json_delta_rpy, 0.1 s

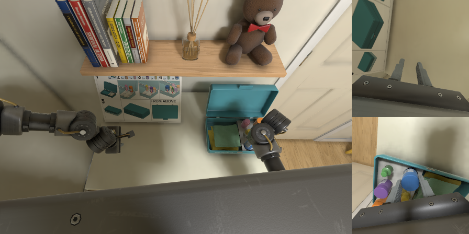R 365 -398 875, 0 0 -100, -38 92 0, 43. L 436 221 886, 37 -4 -93, -93 7 -37, 32. Base. Head -6 60. Camera 116 -7 1619, 49 -5 -87, -10 -99 0

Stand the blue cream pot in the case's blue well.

{"right": {"position": {"x": 0.1, "y": 0.1, "z": -2.1}, "grip": 0.35}}
